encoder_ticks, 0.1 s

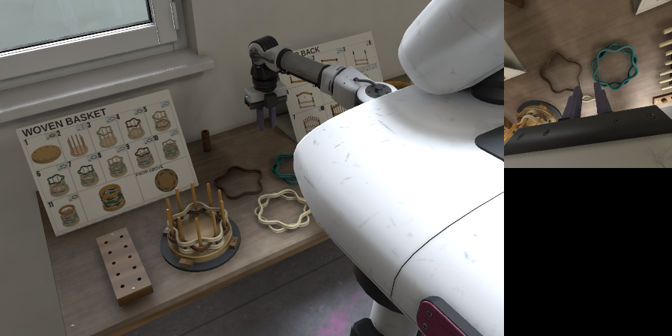R joints 41 99 -91 57 -81 95 -157, 884 -133 174, -1 0 -100, -11 -99 0, 23. Torso joints 609. Base. Camera -59 389 813, 72 -36 -59, -47 -88 -5
2509,3179,1009,2700,1123,3124,262,23,609,0,0,2048

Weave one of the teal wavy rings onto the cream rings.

2498,3146,987,2636,1100,3094,243,23,609,0,0,2048
